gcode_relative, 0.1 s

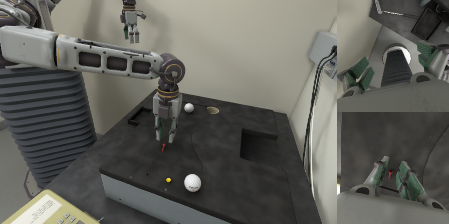R 459 -686 937, -1 1 -100, 78 -62 -1, 30. L 503 -71 1134, 0 0 -100, 0 -100 0, 112. Camera 256 -1142 1328, 35 78 -52, 92 -40 3

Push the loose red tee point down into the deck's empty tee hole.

T1 G91 G1 X-0.1 Y0.1 Z-5.1 A-0.1 B-0.1 C0.1 S30.0
